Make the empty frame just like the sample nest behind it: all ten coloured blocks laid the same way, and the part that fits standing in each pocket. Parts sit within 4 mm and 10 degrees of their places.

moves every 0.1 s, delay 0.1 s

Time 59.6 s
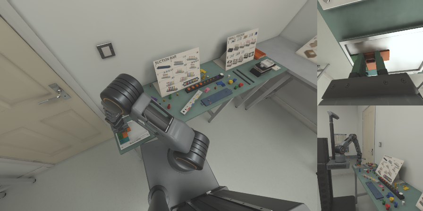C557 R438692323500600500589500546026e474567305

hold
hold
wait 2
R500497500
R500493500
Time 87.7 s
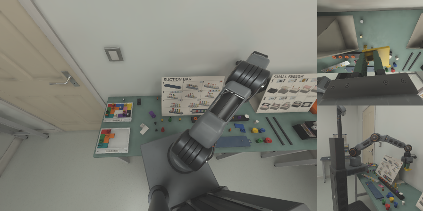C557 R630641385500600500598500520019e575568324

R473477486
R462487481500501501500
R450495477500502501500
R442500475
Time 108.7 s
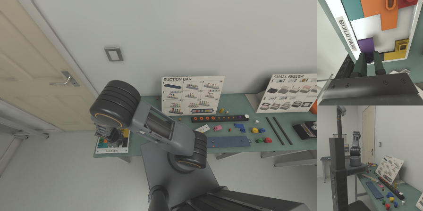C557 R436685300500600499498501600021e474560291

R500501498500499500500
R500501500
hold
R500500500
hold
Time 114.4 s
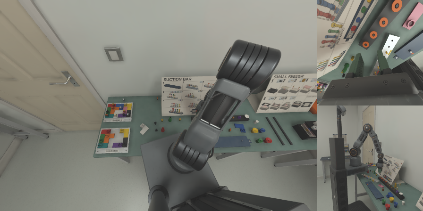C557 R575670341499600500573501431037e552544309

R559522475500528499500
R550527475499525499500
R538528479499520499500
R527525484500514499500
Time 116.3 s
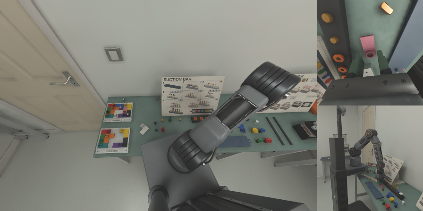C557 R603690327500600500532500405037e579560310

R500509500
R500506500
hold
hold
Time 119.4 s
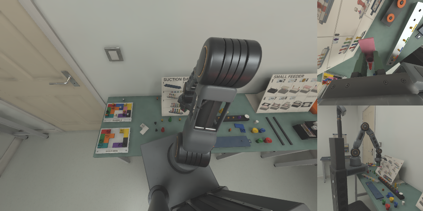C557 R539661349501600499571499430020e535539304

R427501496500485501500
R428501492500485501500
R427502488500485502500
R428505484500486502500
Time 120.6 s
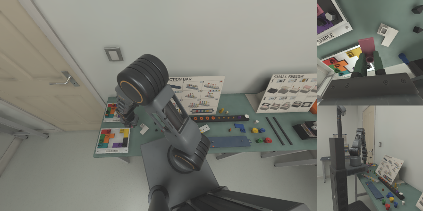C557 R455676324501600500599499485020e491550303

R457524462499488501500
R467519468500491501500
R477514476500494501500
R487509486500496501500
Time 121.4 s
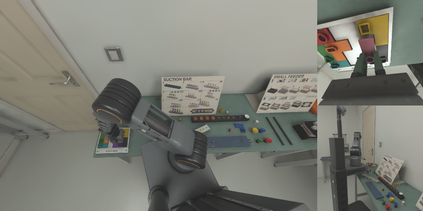C557 R436686306500600499600500503020e474561294

hold
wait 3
R501503500501500500500
R501507500
R501508499
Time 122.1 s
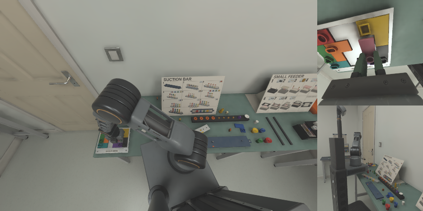C557 R436687306500600499600500503020e473562295

R500507500
R500506500
R500506500
R501505500
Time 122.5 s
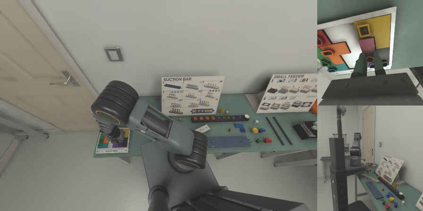C557 R436690306500600500600500503020e472564295

R501504500
R501503501
R501502501
hold
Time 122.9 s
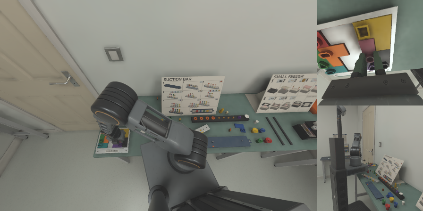C557 R436692306500600500600500503020e471565295

hold
R501501500500500499510
R501500500500500499508
hold
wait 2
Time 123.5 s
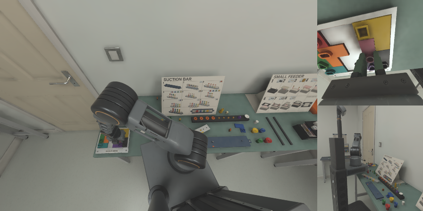C557 R436692306501600500600499503020e471565295

hold
hold
hold
hold
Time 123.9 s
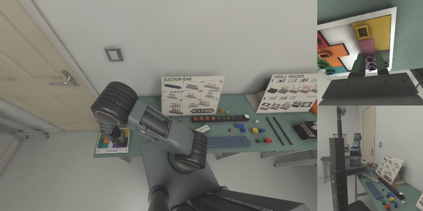C557 R436692306501600500600499503028e471565295

hold
R500497500
R500493500500500500509
R502484502
R506476505500501500500
R514468511500502500500
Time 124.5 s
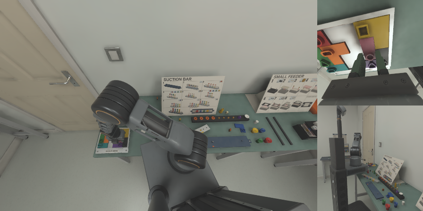C557 R437689307501600500600499503028e473563295

R523464518500503500500
R535467526500503500500
R545474532500504500500
R553483535500505500500
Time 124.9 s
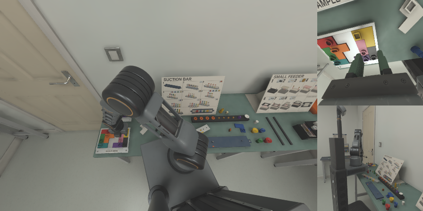C557 R446675314500600500600500500037e485551296

R557492536500506499500
R560498535500506499500
R563500533500505499500
R565500530501505499500
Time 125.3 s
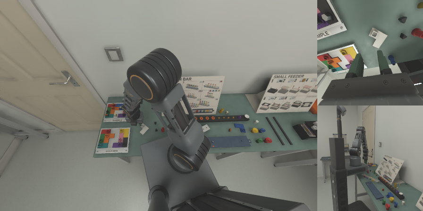C557 R469670328500600499600500492037e499545303

R566500528501506499500
R567501525501506500500
R568501522500506500500
R569501519500505499500
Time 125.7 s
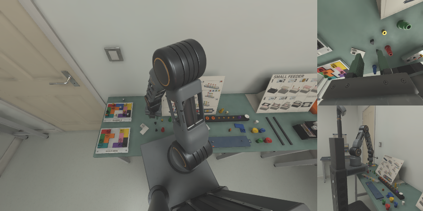C557 R496670340499600499599500484037e513543309

R569500518501505499500
R570500515501506499500
R571500513500506499500
R572501510500506498500
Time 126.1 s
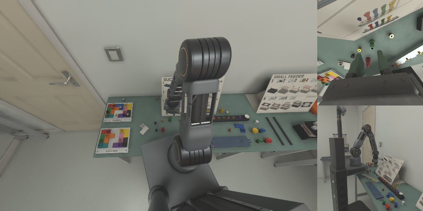C557 R524670347499600500597501476037e528542312

R572500507500506498500
R571500503500505499500
R572500501500505499500
R572501499500506499500
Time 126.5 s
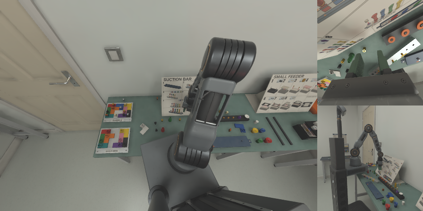C557 R554670350499600500595501468037e543544313

R571501496500506499500
R572500492500505499500
R572500490500505499500
R571501487500506499500
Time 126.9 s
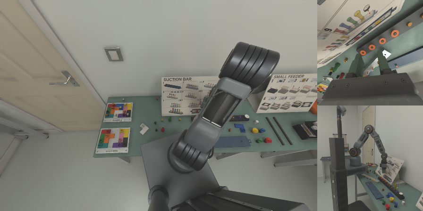C557 R583670348499600500592501460037e557548312

R570502484500506499500
R569505481500506499500
R568509479499505499500
R567515476499505499500
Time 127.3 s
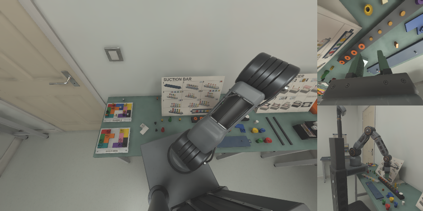C557 R612670342499600501588501453037e572554309

R565520473500505499500
R558524473500505499500
R550524475500505499500
R538522480500504499500
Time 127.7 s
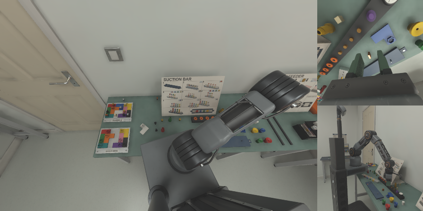C557 R638678332499600500584501446037e587566305

R527518485
R516512491500501499500
R507507496
R502503499
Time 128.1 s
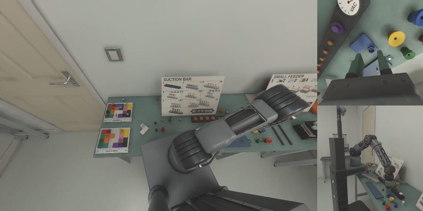C557 R651685325500600500582500443037e595575302

hold
hold
hold
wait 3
R500502501
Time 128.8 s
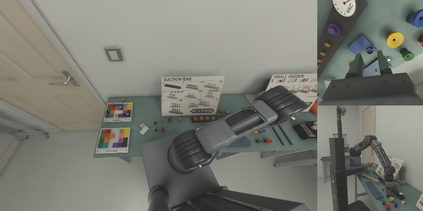C557 R651686325500600500582500443037e595576302

R500506501
R500510501
R500513500
R500513500
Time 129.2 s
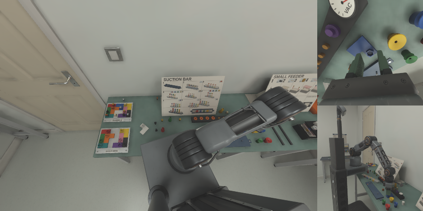C557 R651689325500600500582500443037e596577302

R500512500
R499509500
R500506500
hold
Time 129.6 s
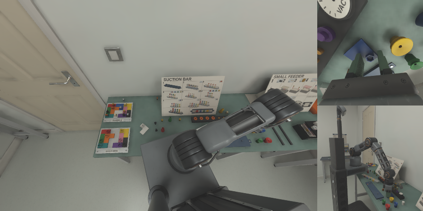C557 R651693325500600500582500443037e598581303

R500501500
hold
R500500500500501500463
hold
hold
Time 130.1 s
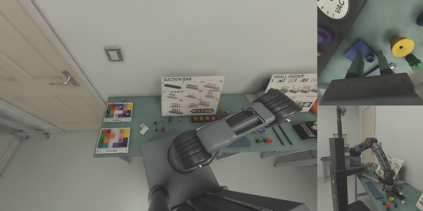C557 R651694325500600500582500442037e598581303

hold
hold
hold
hold
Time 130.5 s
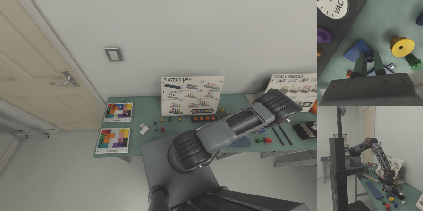C557 R651694325500600500582500442021e598581303

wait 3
R500497500
R500493500
R499485500
R498476500
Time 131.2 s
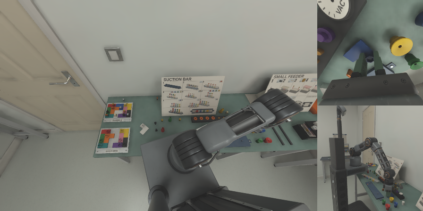C557 R651693325500600500582500442020e597581303

R494465503
R487459506
R476457511500499500500
R465460515
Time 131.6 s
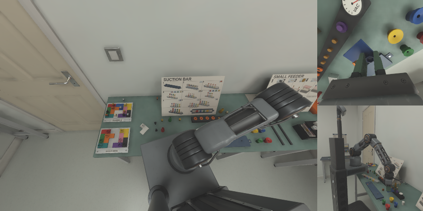C557 R649680326501600500582500442020e592570302

R453467520
R444476522500499501500
R438486522
R434494521500499501500
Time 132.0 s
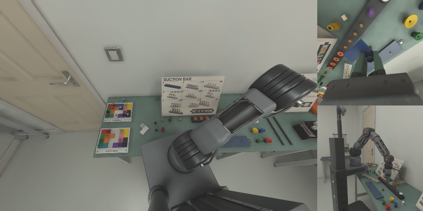C557 R630665333501600500582499443020e578555303

R433499519
R433500517500499501500
R431501514500498501500
R431501512
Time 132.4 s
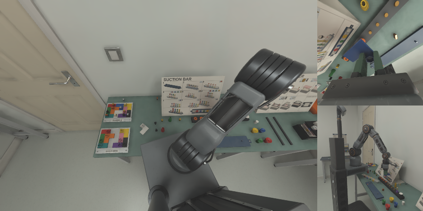C557 R603664341501600500583500444020e563547306

R431501511500499500500
R431500509500499500500
R430500506500499501500
R429501504500499501500
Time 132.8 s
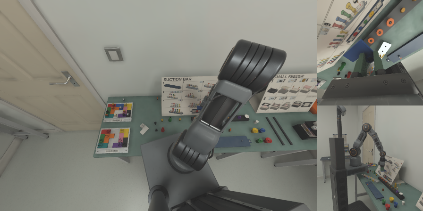C557 R574664346501600500584499446020e550542307

R430501502501499501500
R429501500
R430500498500499501500
R429500496
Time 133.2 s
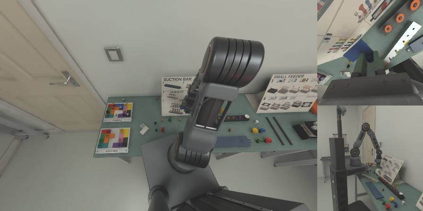C557 R545664347501600500585499447020e537540306

R430500494500498501500
R430501492
R430501490500499502500
R430502488
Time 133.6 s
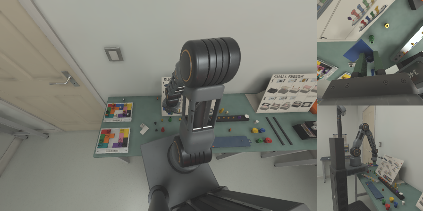C557 R516664344502600500586499449020e524539305

R431504486500499501500
R432508484
R431513482499498501500
R432517480
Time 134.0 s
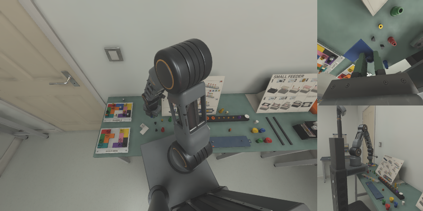C557 R487665338502600501586499449020e511541304

R433521478
R433523476500499501500
R435524474
R437524473500499501500
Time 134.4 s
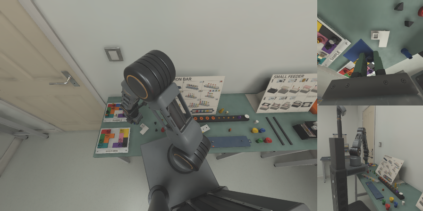C557 R460673329502600500587499451020e492550304

R443523474
R451520476500499501500
R462516480
R472512485
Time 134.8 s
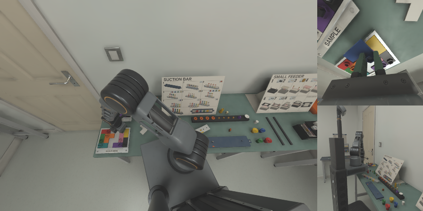C557 R436683319502600501588499452020e477560300

R484508492
R492504497
R497501499
hold
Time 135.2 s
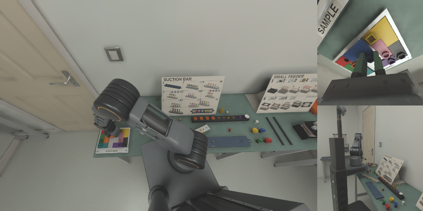C557 R428686315501600500588499452020e472565298

hold
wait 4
R500504499
R500507499
R500508499
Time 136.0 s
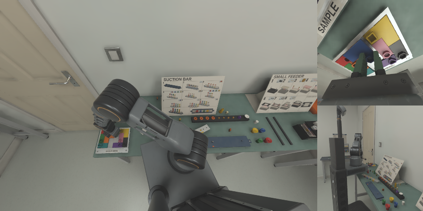C557 R428687314501600500588499453020e471566298

R500507500
R500506500
R500506500
R500505500
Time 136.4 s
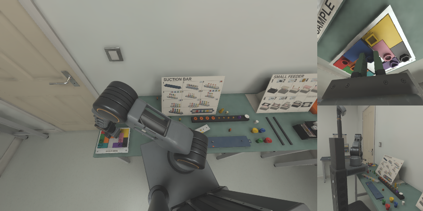C557 R428690314501600500588499453020e470568298

R500504500
R500504500499500500500
R500505500
hold
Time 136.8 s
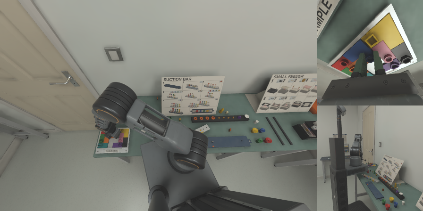C557 R428691314501600500588499453020e469569299

hold
R500500501500500500510
R500499501500500500508
hold
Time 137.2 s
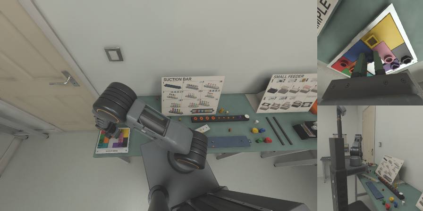C557 R428692314501600499588499453020e469569299

hold
hold
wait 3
R500496500
R501492500500500500508
